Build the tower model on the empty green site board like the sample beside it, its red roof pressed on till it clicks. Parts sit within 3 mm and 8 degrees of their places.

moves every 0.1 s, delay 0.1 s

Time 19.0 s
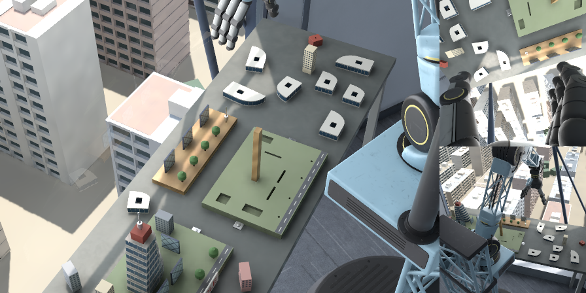C546 R519780634500600500425500434152t500408676i530590678m500590678r470590678e602654576

hold
B499500504
B496500515
B493500531
R499499498 B489500546
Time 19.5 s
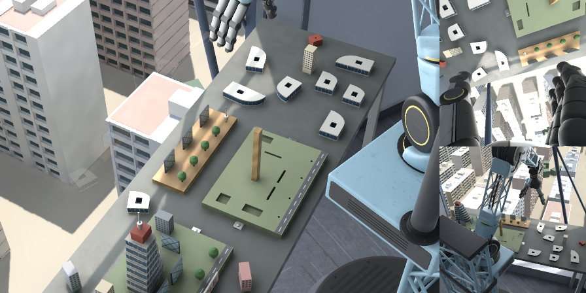C546 R517780631500600500427500432152t500408676i530590678m500590678r470590678e601654575

B487499557
R499500498 B484499566
B483499571
B483499571
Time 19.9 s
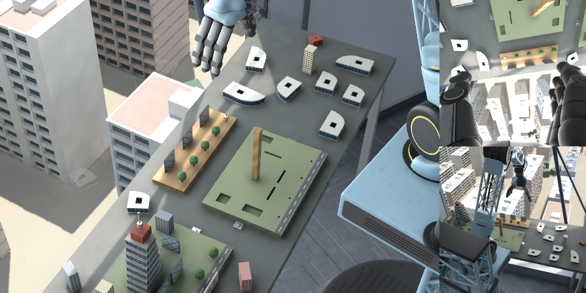C546 R505780605500600500439500421152t500408676i530590678m500590678r470590678e597654566

B484499568
B486499561
B488499551
B491499538
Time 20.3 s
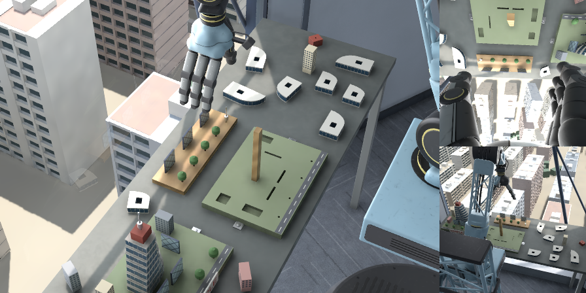C546 R496780575500600500455500411152t500408676i530590678m500590678r470590678e594654554

R500500502 B494500523
R501500502
R501500503
hold
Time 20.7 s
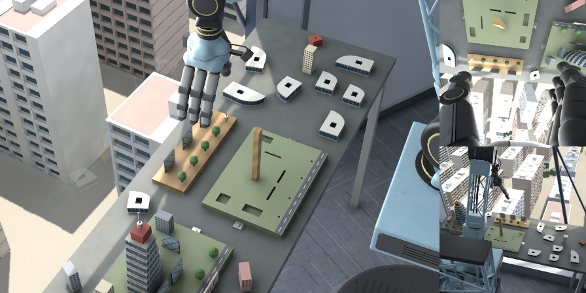C546 R495780566500600500460500408152t500408676i530590678m500590678r470590678e594654549

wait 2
Ri500501499r500501499
Ri500509496r500509496
Ri500517491r500517491
Ri500527485r500527485
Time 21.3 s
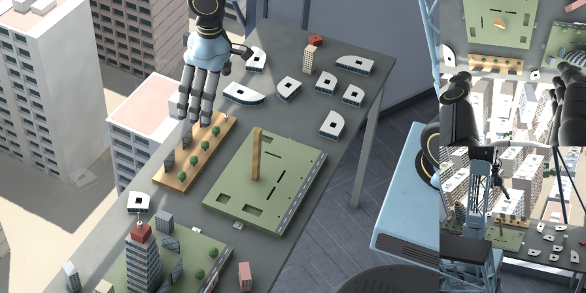C546 R495780567500600500460500408152t500408676i530592677m500590678r470592677e594654549

Ri500521487r500521487
Ri500516489r500516489
Ri500506495r500506495
Ri500508493r500508493
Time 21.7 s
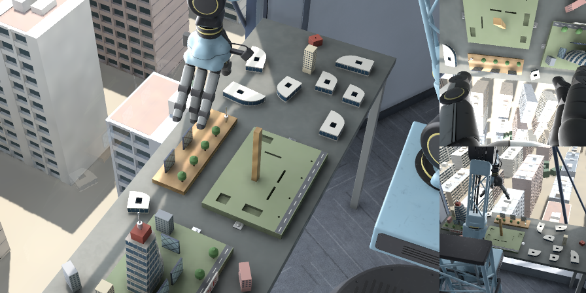C546 R495780567500600500460500408152t500407676i530617663m500590678r470617663e594654549

Ri500505496r500505496
R500500500500501500500i500503497r500503497
R500500500500504500500
R500500500500511501500
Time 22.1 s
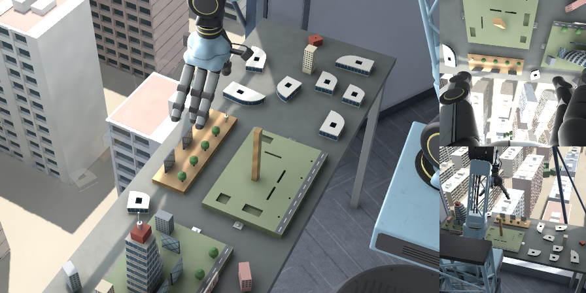C546 R495780567500600500459500409152t500407676i530624658m500590678r470624658e594654549

R501500500501521502500
R501500500502529502500t500503500m500498500
R501500500502533503500t500506500m500494500
R500500500502535503500t500509500m500491500
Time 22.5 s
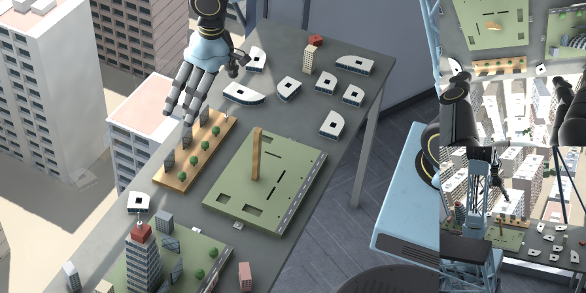C546 R495780567498600502432500426152t500409676i530625657m500589678r470625657e595653545

R500499499503535502500t500510500m500490500
R502499493503535502500t500510499m500490499
R504500483503534501500t500509499m500490499
R508501472503533501500t500507500m500490500
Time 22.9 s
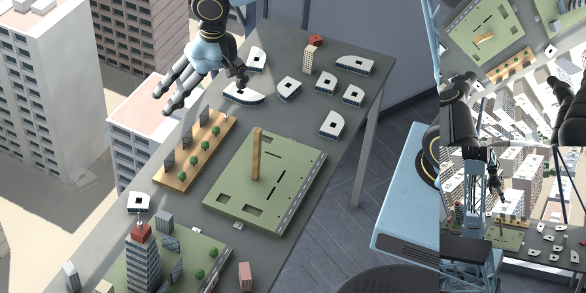C546 R495780566496600506408499462134t500420676i530625657m500577678r470625657e595652541

R509503461504532501500t500506500m500490500
R511506454504530501500t500506500m500489500
R512516452503529500500t500507500m500488500
R511528454502528499500t500508499m500488500
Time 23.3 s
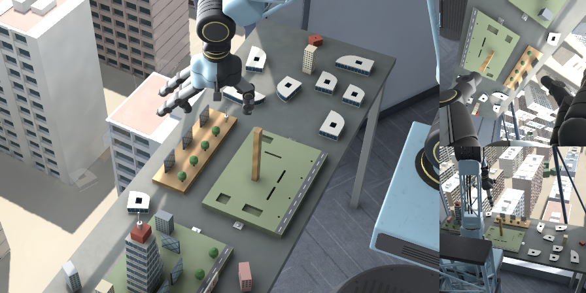C546 R499782552499599512400498507113t500428676i530625657m500564678r470625657e597651533

R510538455502527499500t500508499m500489500
R511543455502527499500t500509500m500489500
R512545454502528499500t500509500m500489500
R511548453503529499500t500509500m500495500
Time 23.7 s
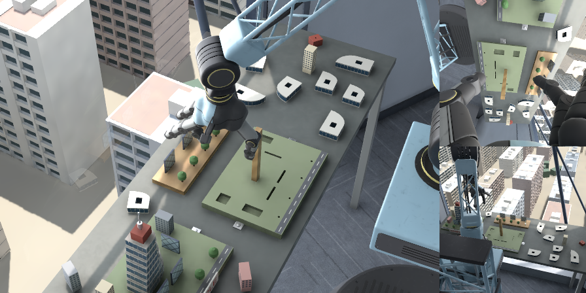C546 R504795533505599515410498544091t500437676i530625657m500550678r470625657e589653529

R512550452503530499500t500509500m500495500
R513553449502532499500t500509500
R513555446502534498500t500510500m500498500
R513557445502534498500t500502500m500496500e453530474
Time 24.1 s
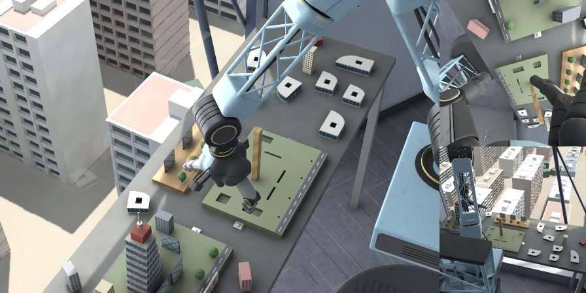C546 R509816514513598515437497578074t500446676i530625657m500543678r470625657e573660521

R513556446501533498500t500511499i500496504m500481497r500496504e456532473
R512547455500528499500t500502500i500500501m500501500r500500501e465528476
R507531470500519499500t500502500m500502500
R504516485500510500500t500501500m500510501
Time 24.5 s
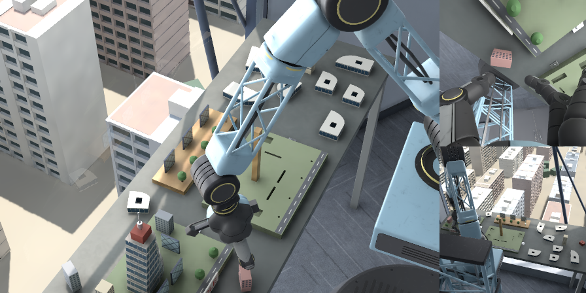C546 R515838492522597509477496597055t500455676i530623658m500533677r470623658e555672509

Rt500501500i500501499r500501499
hold
R500499500499500500500
Ri500502498r500502498
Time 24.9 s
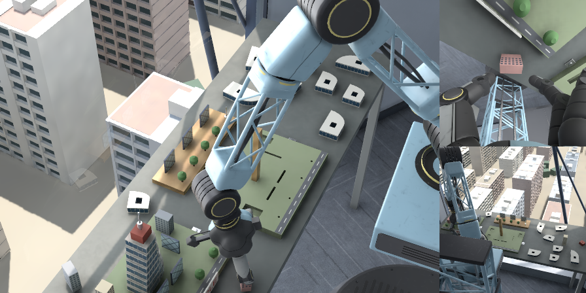C546 R516842488523597507486496599064t500455676i530623659m500542678r470623659e552675507

hold
hold
R499500498i500503497r500503497
R499502497
R500506498
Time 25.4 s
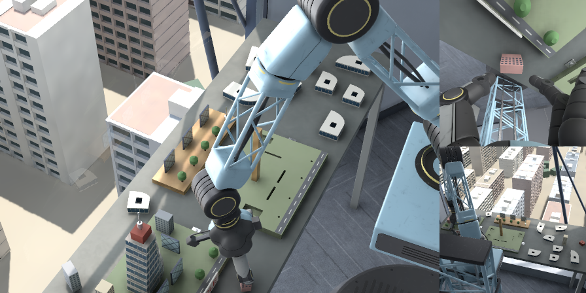C546 R516842488524597507486497599064t500455676i530623659m500542678r470623659e552675507

R500511499500501501500
R500516500
R500519500
R500519501
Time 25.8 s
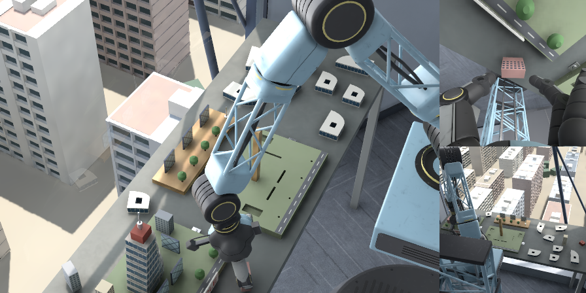C546 R516847487523597506487496599064t500455676i530623659m500542678r470623659e548679505

R500515501t500503500i500502498m500497500r500502498
R501510500t500507500m500494500
R500505500t500510500m500490500
Rt500511500m500489500
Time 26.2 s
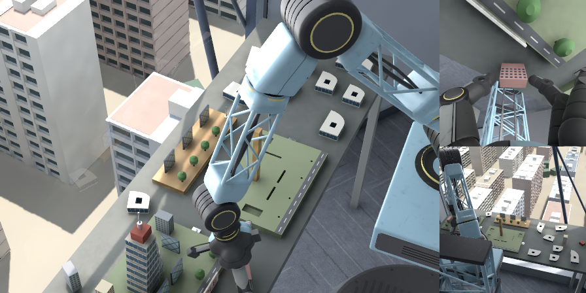C546 R515853487523597506487497599060t500457676i530622660m500540678r470622660e545682504

Rt500501500m500498500
Rt500504499i500501499m500494499r500501499
Rt500506498i500497502m500490497r500497502
R500498500t500508498i500493505m500489497r500493505
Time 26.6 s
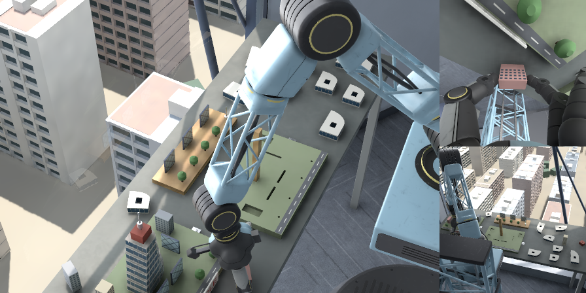C546 R515853487523597506487496599048t500463676i530621660m500534678r470621660e545682504

R500493500t500508498i500493506m500488497r500493506
R501484504500498500500i500495503r500495503
R502471512500493500500i500498501r500498501
R503464523500487500500i500497502r500497502
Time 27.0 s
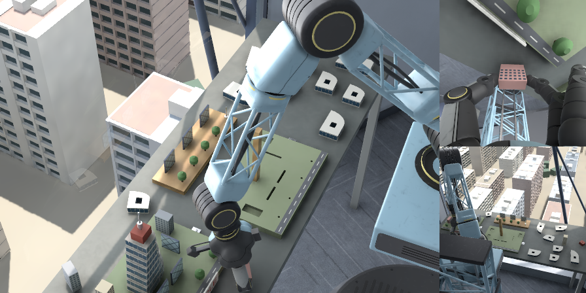C546 R516850488523597507486496599045t500464675i530611669m500533678r470611668e547680505

R505467536500480499500i500493504r500493504
R506477546500475499500e520482527
R507489552500472499500
R507496553500472500500i500496502r500496502
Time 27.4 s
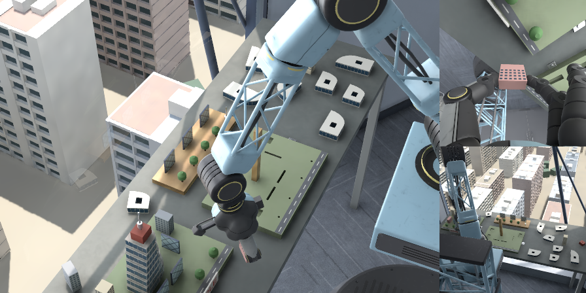C546 R517838501521597512462497592045t500464675i530604672m500533678r470604672e557671513

R508500551500472500500i500495502r500495502
R507502551500472500500
R507504552501472500500i500496502r500496502
R507510547501475500500i500496502r500496502
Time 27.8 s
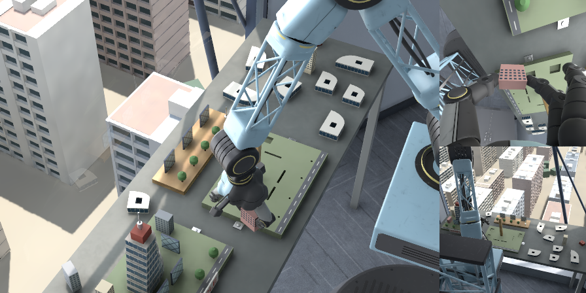C546 R520837522514597518428497570045t500464675i530598675m500533678r470598675e561667522

R506518535501480500500
R504522523501487500500
R502517511
R501509503
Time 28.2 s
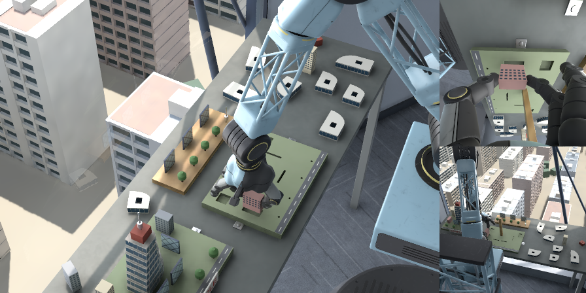C546 R522844538508597522411497546045t500464675i530595676m500533678r470595676e558669527

R500503500500500500500
hold
hold
hold
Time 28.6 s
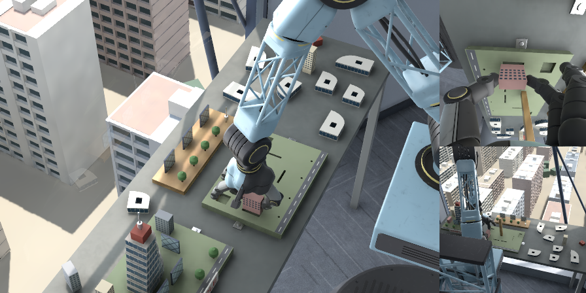C546 R522846539508597522411497545045t500464675i530595677m500533677r470595677e556671527

R500500500501501501500
R499502501
R499503501500500501500
R500505501500500501500
